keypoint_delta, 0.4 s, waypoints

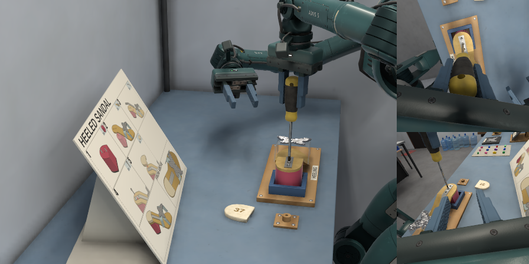R 103 513 1398, 20 28 -94, -97 -5 -22, 46. L 198 454 1249, -1 100 0, -76 -1 64, 33. Base. Camera 683, -1 39 92, 100 2 0

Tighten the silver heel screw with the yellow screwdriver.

R499500500 L499504502544501485458500514 B500500500
